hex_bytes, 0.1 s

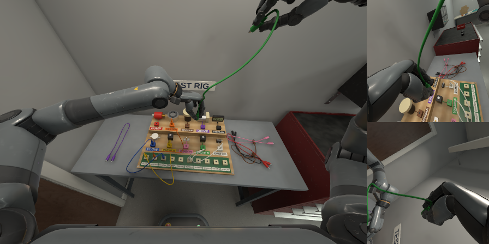R 179 55 350, -51 71 49, -75 -65 15, 2, tips 16 36 123, 24 57 125, 6 53 124, -14 43 56. L 57 371 361, 24 96 -16, -81 11 -57, 3, tips 17 -38 123, 24 -58 125, 6 -57 125, -13 -42 57. Base. Head 0 49. Camera 643, 0 75 66, 100 0 0

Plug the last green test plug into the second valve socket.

8236D4855883867844FFF8008008008008008008008008008008008007FC7DF8588027F880EFFF800800800800800800800800800800800800800800800800800
